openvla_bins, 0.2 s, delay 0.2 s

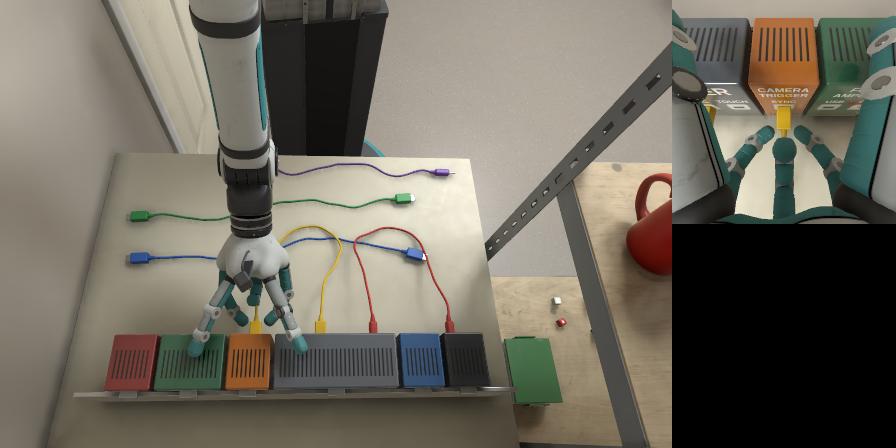R -126 150 691, -2 94 35, -63 -28 73, 95, tips 0 -125 123, 112 -36 129, 13 17 147, 13 -17 93, -19 -7 147. Base. Camera 756, 6 -43 -90

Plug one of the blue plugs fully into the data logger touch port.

127 116 123 128 130 131 153 128 128 128 128 128 128 128 128 128 128 128 128 128 128 128 128 128 128
